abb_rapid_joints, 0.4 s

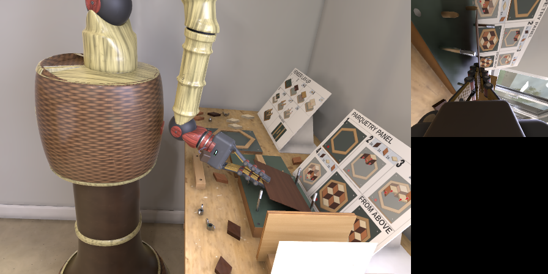R joints 28 21 85 81 -6 -78 -100, 520 -227 103, 88 -35 -33, 37 3 93, 1. Torso joints 393. Base. Camera 326 -933 556, 3 90 -43, 99 2 10
MoveAbsJ [27.9,20.8,85.0,81.1,-5.8,-77.6,-100.4], vmax, fine, tool0;
g_MoveTo 0.6;
Set_torso [392.7];
Set_base [0.0,0.0,0.0];

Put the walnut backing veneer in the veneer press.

MoveAbsJ [29.6,31.2,88.0,70.1,-8.3,-86.7,-97.7], vmax, fine, tool0;
g_MoveTo 0.0;
